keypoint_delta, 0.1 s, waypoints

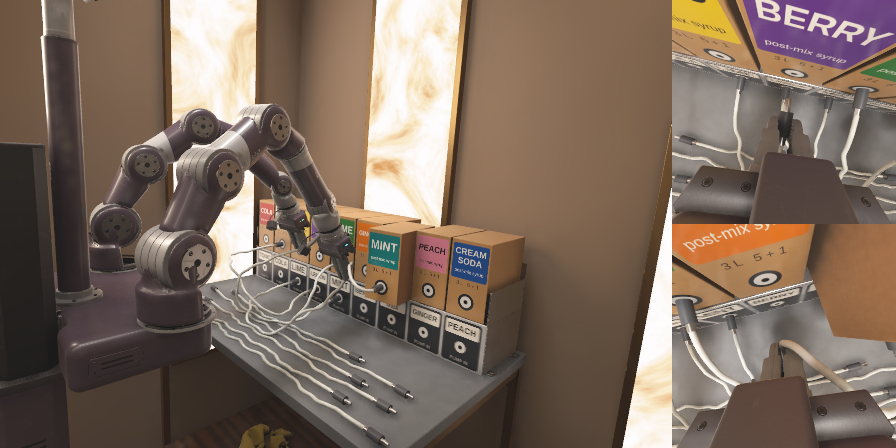R 40 317 1060, 33 91 27, 65 -1 -76, 7. L -98 284 1225, 28 91 30, 72 1 -69, 16. Base. Camera 488, 1 16 99, 100 -5 0

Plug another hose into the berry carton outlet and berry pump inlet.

R506532505502500499496500506 L503509505491500510514500488 B500500500
